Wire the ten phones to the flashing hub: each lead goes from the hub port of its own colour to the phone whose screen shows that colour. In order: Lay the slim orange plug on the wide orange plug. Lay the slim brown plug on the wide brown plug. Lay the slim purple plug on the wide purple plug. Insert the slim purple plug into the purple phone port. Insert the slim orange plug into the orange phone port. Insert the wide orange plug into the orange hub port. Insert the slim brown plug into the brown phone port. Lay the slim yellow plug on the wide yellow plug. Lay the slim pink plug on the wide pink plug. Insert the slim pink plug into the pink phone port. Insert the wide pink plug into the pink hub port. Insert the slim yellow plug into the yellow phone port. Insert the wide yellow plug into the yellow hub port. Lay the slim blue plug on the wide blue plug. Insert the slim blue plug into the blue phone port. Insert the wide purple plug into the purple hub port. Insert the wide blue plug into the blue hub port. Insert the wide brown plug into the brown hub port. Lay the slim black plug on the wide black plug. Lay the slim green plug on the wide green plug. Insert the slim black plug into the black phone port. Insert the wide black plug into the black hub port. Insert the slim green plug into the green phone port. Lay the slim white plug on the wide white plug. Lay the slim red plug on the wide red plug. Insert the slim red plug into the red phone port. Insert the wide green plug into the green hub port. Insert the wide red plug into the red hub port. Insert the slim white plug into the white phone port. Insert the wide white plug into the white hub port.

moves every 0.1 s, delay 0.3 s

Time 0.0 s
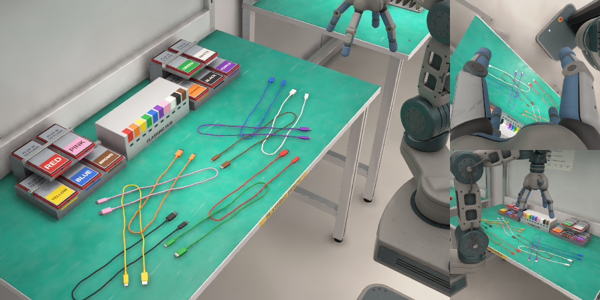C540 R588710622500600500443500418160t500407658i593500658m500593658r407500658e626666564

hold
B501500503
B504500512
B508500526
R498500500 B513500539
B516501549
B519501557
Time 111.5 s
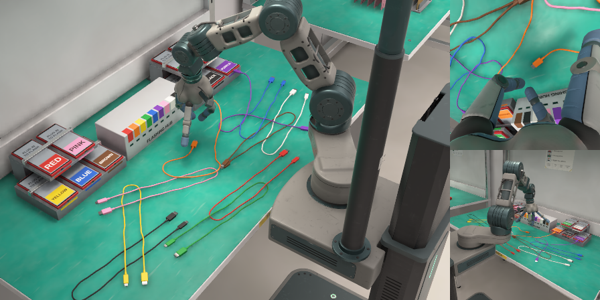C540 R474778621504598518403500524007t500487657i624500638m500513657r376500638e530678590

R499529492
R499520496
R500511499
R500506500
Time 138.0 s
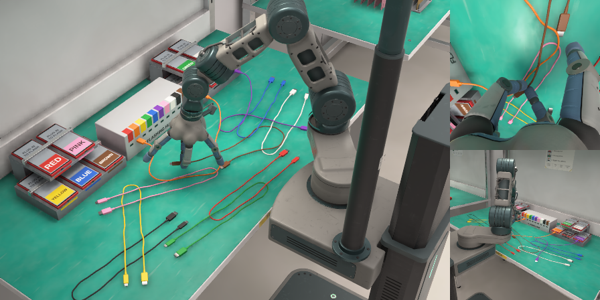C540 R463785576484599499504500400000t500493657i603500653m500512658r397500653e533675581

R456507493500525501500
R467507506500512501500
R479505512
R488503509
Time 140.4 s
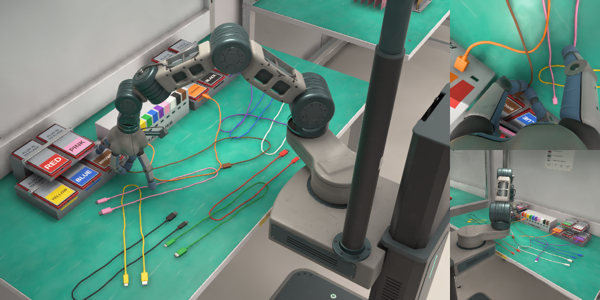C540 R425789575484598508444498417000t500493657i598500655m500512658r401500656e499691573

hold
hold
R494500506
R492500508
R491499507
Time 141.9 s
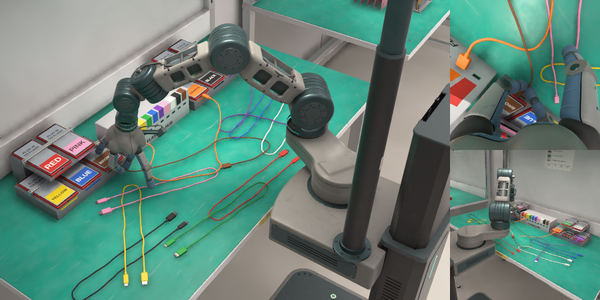C540 R424789576485599508444498417000t500493657i598500655m500512658r404500657e498691573

R493499506t500520486i501500500m500467477r498500499
R495499504t500508493i511500494m500481488r487500493
R497499503t500495499i519500488m500499497r477500486
R498498503t500490501i518500488m500506500r478500486
R499497502t500490501i513500491m500507500r478500485
R501497501t500493501i508500494m500507501r475500482
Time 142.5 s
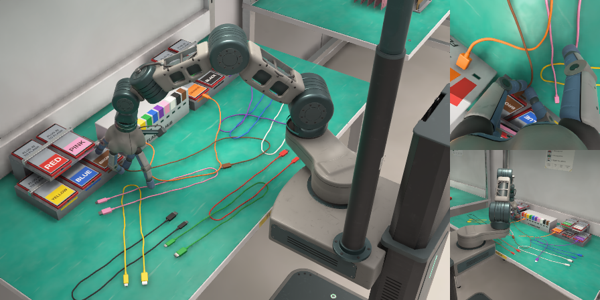C540 R424789575485599508443498418000t500492657i601500654m500511658r404500657e498691573

R505495496t500498500i506500495m500503500r474500481
R510495489t500495500m500505500r480500484
R517491486t500496500r486500487
R521485484r490500490
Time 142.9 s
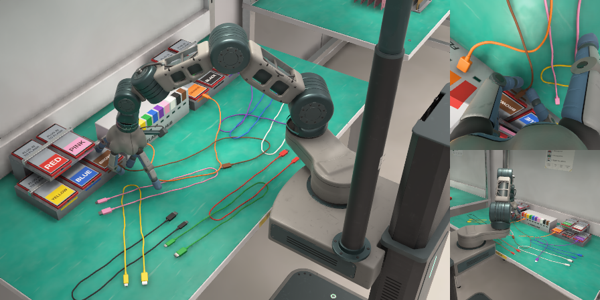C540 R425789576485599508443498418015t500483657i619500642m500516657r399500654e499691573

R519483486
R513486492r503500503
R506492496r507500507
R502497499
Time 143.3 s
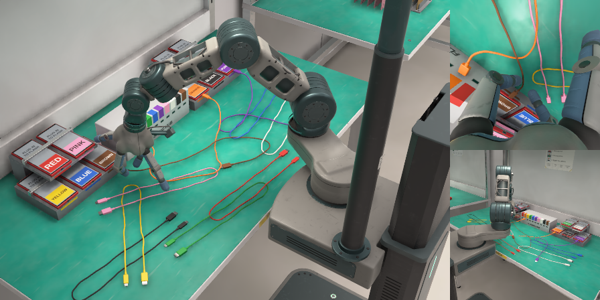C540 R430786572483598508443497418024t500478657i623500639m500522657r372500634e505686571

Rr504500504
hold
hold
Rt500509500i488500510m500499502r507500506
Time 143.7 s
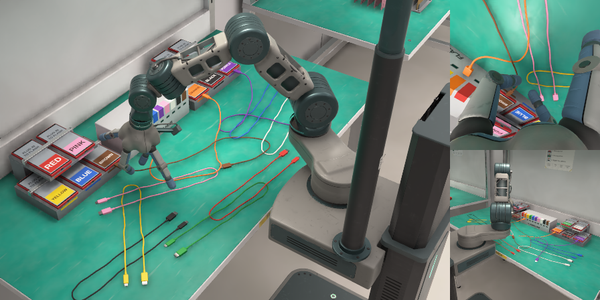C540 R435781568483598509443498418026t500478657i624500638m500522657r374500636e509683571

Rt500526498i457500526m500500506r543500526
Rt500542489i427500529m500501508r574500531
Rt500539485i420500519m500503508r583500521
Rt500526486i444500507m500504505r558500508
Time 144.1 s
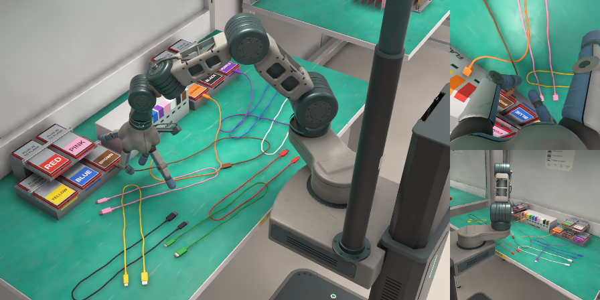C540 R435781568484598509443498418024t500480658i621500640m500522658r377500639e509683571

Rm500499501
Rt500509494i487500499m500495500r512500499
Ri491500498m500493499r510500498
R500500499500502500500t500506495i495500499m500494499r507500499
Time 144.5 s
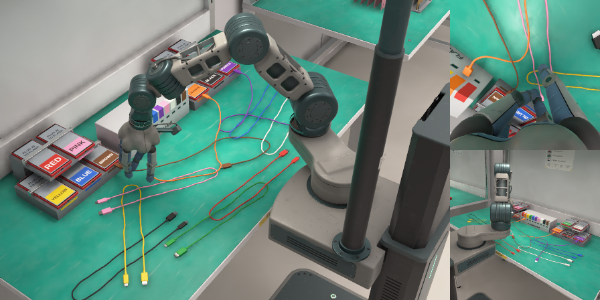C540 R435781568484598509443498418000t500520649i542500670m500531668r458500669e509683571

R496499495501511499500t500504496i496500499m500495499
R490499490502522498500m500496499
R484499485503534497500t500506495m500498499e472515478
R481499482503543496500t500507494m500499499r499500500e463519473
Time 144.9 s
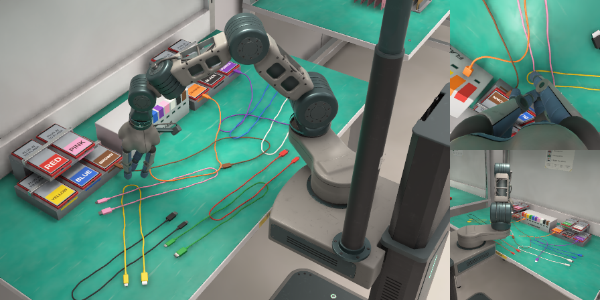C540 R435781568484598509442498419000t500521648i527500668m500533669r473500668e508683570

R480499480503548495500m500498499e458524471
R478499479503549495500m500496499r499500500
R479499479502550495500m500496499r501500500
R479502481501548494500t500504496
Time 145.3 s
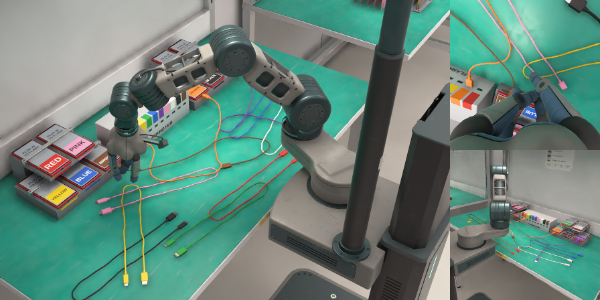C540 R429780563494598517412503453000t500522647i525500668m500533668r475500668e498688562

R481510487500537495500
R485518493499525497500r500500499
R491519500500513499500r498500500
R494516504r499500500
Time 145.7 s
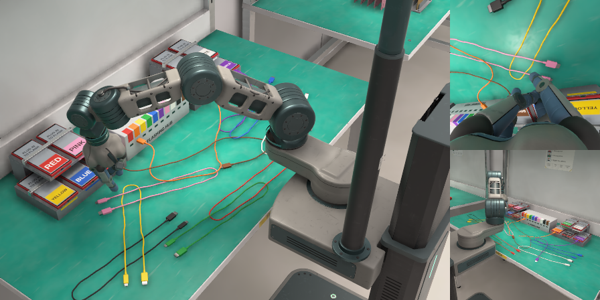C540 R422779555513598517402510515000t500523646i525500668m500534668r474500668e478700550

R496511502
R498507502r501500500
hold
Rt500503497m500497499
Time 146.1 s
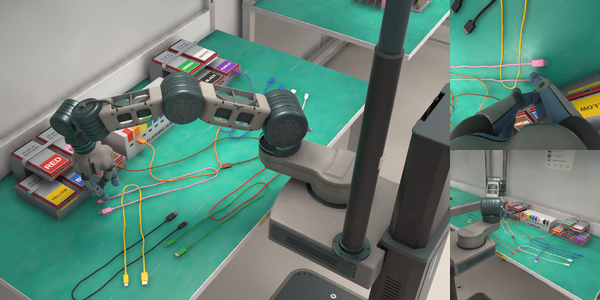C540 R417786553522597511412515546000t500523646i525500668m500534668r474500668e470710547

hold
hold
R500502500
R500505500
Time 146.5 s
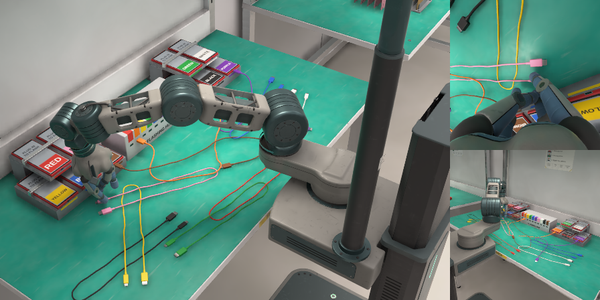C540 R416789553522597512412514545000t500523646i525500668m500534668r475500668e470711548

R500506500
R500505501t500503497
R500504500
R501503499
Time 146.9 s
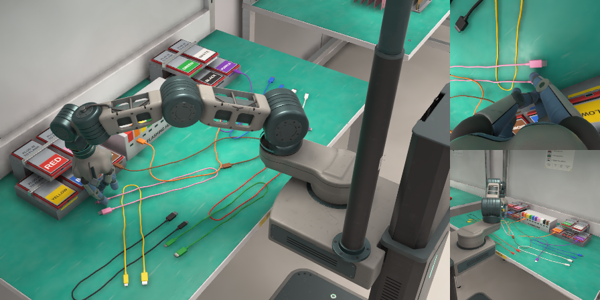C540 R416790553522597512412514545000t500523646i525500668m500533667r475500668e470712548

R503501495
R505500490
R506500487
R506499487
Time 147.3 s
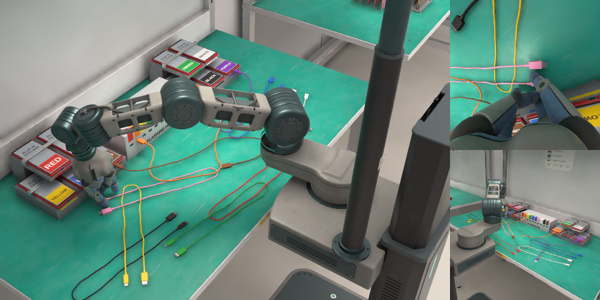C540 R416792553522597512412514545000t500523645i525500668m500533667r475500668e470714548

R505496490
R503490494
R502478498
R500468501
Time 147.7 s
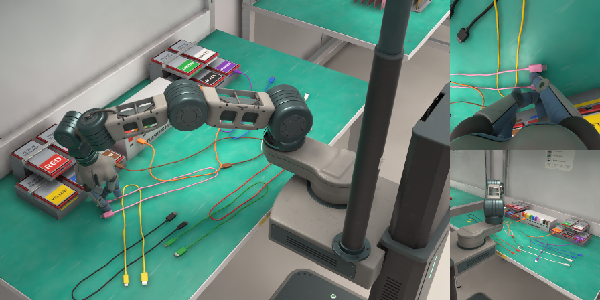C540 R419792548521597512412514545000t500523645i525500668m500533667r475500668e472715548

R500471501
R501480500
R501488500500500500500m500498499
R501493500
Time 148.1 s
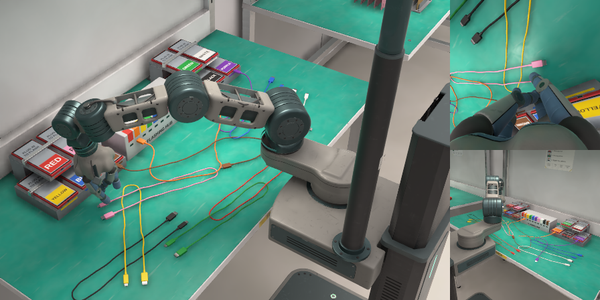C540 R419781547521597511412514545000t500523645i525500668m500533667r475500668e473707546

hold
R500500500
hold
Rm500497500
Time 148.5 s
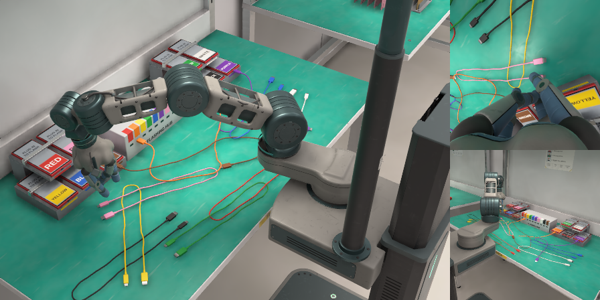C540 R419777547521597511412514545000t500523645i525500668m500533667r475500668e473701544

R500501500500499500500
R501507502500496500500
R502514504500493500500
R500517505500494500500
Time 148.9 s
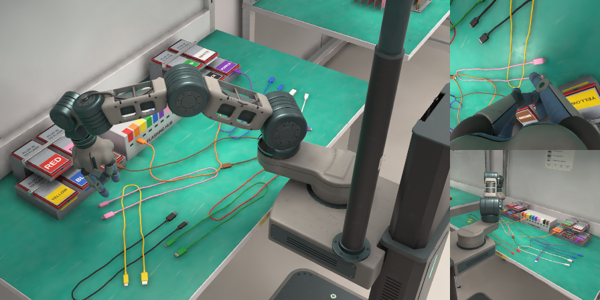C540 R419777547521597511412514545000t500523645i525500668m500533667r475500668e473701544

R498517504500496500500
R496517503e498515504
R496516503e498515504
R497511503m500498499e498512503
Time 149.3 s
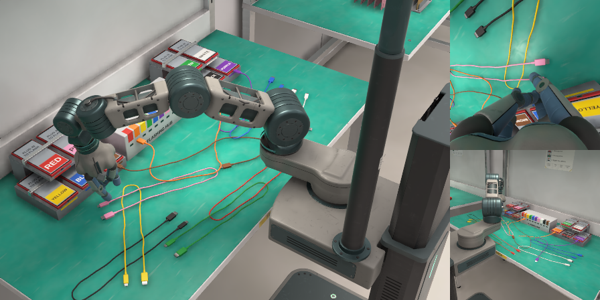C540 R419783548520597513409514538000t500523645i525500668m500533667r475500668e474704546

R498506501
hold
Rm500497500
hold
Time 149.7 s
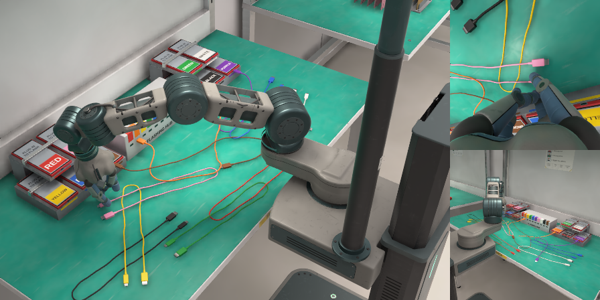C540 R418788549520597513408514537000t500523645i525500668m500534667r475500668e473709547

hold
R500502501
R500505501
R500506500
R500506500
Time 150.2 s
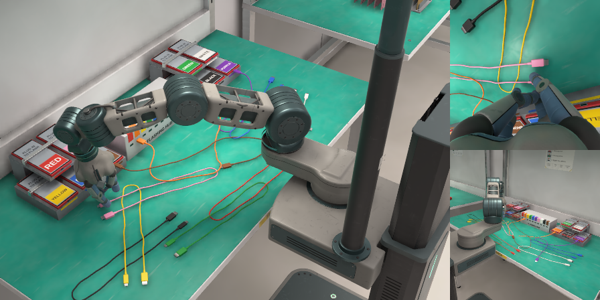C540 R418789549520597513408514537000t500523645i525500668m500534667r475500668e472710547

R500505500
R500503499
R503501494m500498499
R507500490
